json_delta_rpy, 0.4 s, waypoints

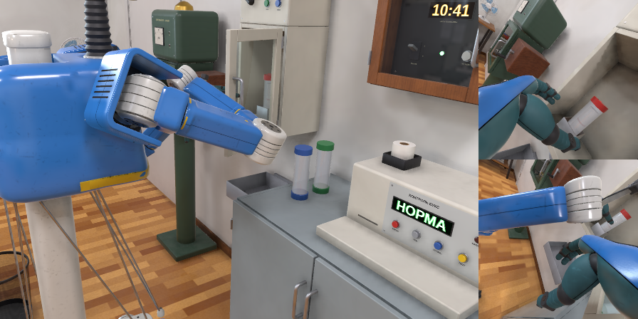R 350 99 1005, 0 0 -100, 73 69 -1, 75, tips 15 2 124, 21 91 125, 4 92 126. L 594 264 1098, 98 -20 -9, -20 -98 -1, 80, tips 15 1 125, 21 -94 126, 4 -95 126. Base. Camera -177 -1089 1399, 48 80 -35, 86 -50 3

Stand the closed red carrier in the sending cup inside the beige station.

{"done": true}
